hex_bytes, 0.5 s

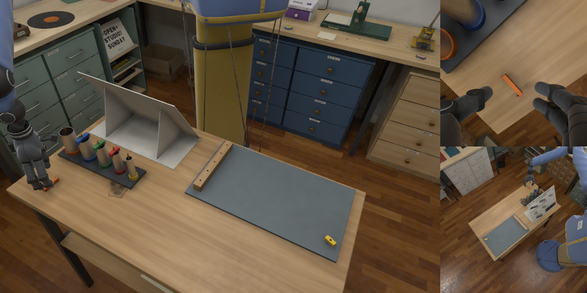R -562 787 668, 0 100 0, 33 0 -94, 70, tips 0 -47 176, 15 45 178, -15 45 178. Base. Camera 853, 2 70 72, 100 -3 0

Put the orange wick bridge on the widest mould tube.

8017F97FB806801C7C89F800800800800800800800800800800800800
